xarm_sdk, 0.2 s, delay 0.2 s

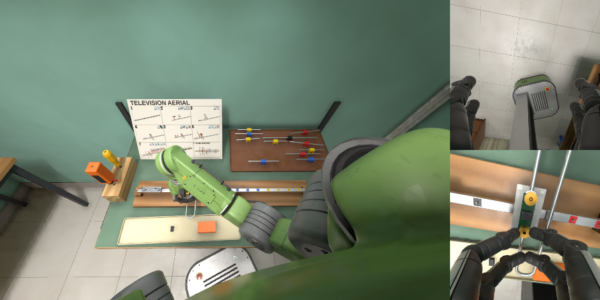R 390 0 82, -6 1 -100, -22 -98 0, 11, tips 18 -13 146, 18 13 146, -18 6 143, -18 -7 143. L 19 541 134, 0 0 -100, 96 -28 0, 126, tips 18 74 147, 18 -74 147, -18 -74 147, -18 74 147. Base. Head -25 55. Camera 97 -29 773, 52 -24 -82, -42 -91 0
right.set_servo_cartesian([390.0, 0.4, 81.7, -179.9, 3.4, -12.6])
right.set_gripper_position(72)
right.move_thumb(17.9, -13.4, 146.3)
right.move_index(18.4, 13.2, 146.1)
right.move_middle(-18.4, 5.9, 143.4)
right.move_ring(-18.4, -6.5, 143.3)
left.set_servo_cartesian([19.3, 541.2, 134.2, -179.9, -0.1, 73.7])
left.set_gripper_position(850)
left.move_thumb(18.4, 74.0, 146.6)
left.move_index(18.4, -74.1, 146.5)
left.move_middle(-18.4, -74.1, 146.5)
left.move_ring(-18.4, 74.1, 146.5)
base.move(0.0, 0.0, 0.0)
head.move(-25.0, 55.1)

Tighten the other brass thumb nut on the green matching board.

right.set_servo_cartesian([398.7, 11.7, 81.8, -179.7, 3.6, -60.7])
right.set_gripper_position(0)
right.move_thumb(18.0, -4.8, 143.0)
right.move_index(18.4, 0.5, 141.2)
right.move_middle(-18.4, 0.5, 141.1)
right.move_ring(-18.4, -1.2, 141.1)
left.set_servo_cartesian([19.2, 541.4, 134.1, -179.9, -0.2, 73.7])
